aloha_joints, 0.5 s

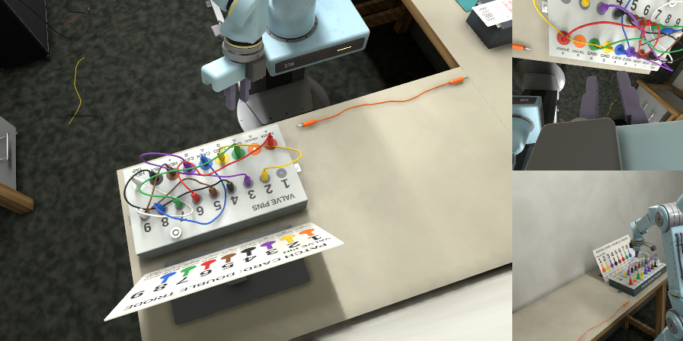R joints 26 12 -5 107 -15 51 -70, 470 -252 247, 24 -19 -95, 42 -86 28, 24. Torso joints 453. Camera 871 -313 780, -42 7 -91, 30 95 -7
[0.457, 0.207, -0.089, 1.872, -0.265, 0.882, -1.228, 0.33, 0.453]

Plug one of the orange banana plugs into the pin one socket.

[-0.013, 0.219, -0.040, 2.123, -1.042, 1.089, -0.776, 0.33, 0.453]
